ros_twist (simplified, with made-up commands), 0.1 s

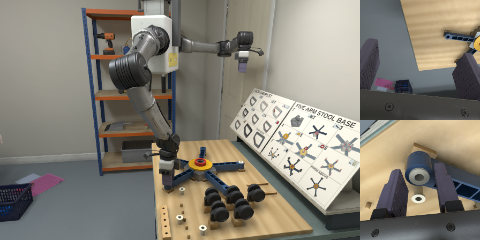R 173 -442 893, 0 0 -100, 0 100 0, 36. L 470 130 1311, 0 0 -100, 0 -100 0, 94. Base. Camera 383 -1243 1406, -19 94 -29, 98 20 1

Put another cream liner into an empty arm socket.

right_twist: {linear: {x: 0.014, y: -0.018, z: 0.040}, angular: {x: 0.00, y: 0.00, z: 0.00}}
right_gripper: {position: 0.036}
left_twist: {linear: {x: 0.000, y: 0.000, z: 0.000}, angular: {x: 0.00, y: 0.00, z: 0.00}}
left_gripper: {position: 0.094}
cmd_vel: {linear: {x: 0.000, y: 0.000}, angular: {z: 0.00}}
